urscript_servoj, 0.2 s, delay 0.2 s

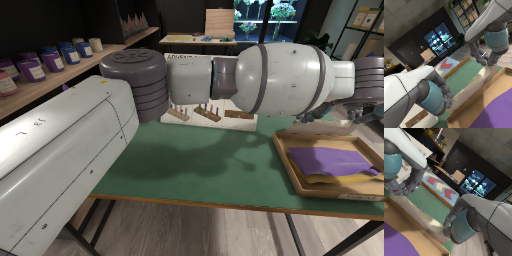R joints 122 83 -83 102 76 -42 15, 788 -528 126, 26 0 -96, 95 17 26, 0, tips 22 50 152, 30 68 154, 7 64 152. L joints 129 -5 -91 84 42 -83 82, 775 -349 127, 25 0 -97, -95 17 -25, 0, tips 22 -53 151, 31 -68 153, 6 -66 152. Torso joints 286. Base. Head 4 37. Camera 263 6 450, 80 6 -60, 7 -100 0
servoj([2.1256, 1.4416, -1.4536, 1.7810, 1.3249, -0.7337, 0.2538]) # right
rq_move(255) # right
set_thumb([0.022, 0.050, 0.152]) # right
set_index([0.030, 0.068, 0.154]) # right
set_middle([0.007, 0.064, 0.152]) # right
servoj([2.2486, -0.0920, -1.5820, 1.4643, 0.7337, -1.4525, 1.4296]) # left
rq_move(255) # left
set_thumb([0.022, -0.053, 0.151]) # left
set_index([0.031, -0.068, 0.153]) # left
set_middle([0.006, -0.066, 0.152]) # left
set_torso([0.286])
set_base([0.000, 0.000, 0.0000])
set_head([0.0692, 0.6465])

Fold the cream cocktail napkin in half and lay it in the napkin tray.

servoj([2.1115, 1.4896, -1.4549, 1.8299, 1.3370, -0.7144, 0.2497]) # right
set_thumb([0.024, 0.072, 0.143]) # right
set_index([0.029, 0.053, 0.148]) # right
set_middle([0.006, 0.061, 0.151]) # right
servoj([2.2497, -0.0886, -1.6022, 1.5301, 0.7213, -1.4863, 1.4861]) # left
set_thumb([0.024, -0.071, 0.143]) # left
set_index([0.030, -0.056, 0.148]) # left
set_middle([0.006, -0.064, 0.151]) # left
set_base([0.000, 0.000, -0.0003])
set_head([0.0702, 0.6462])
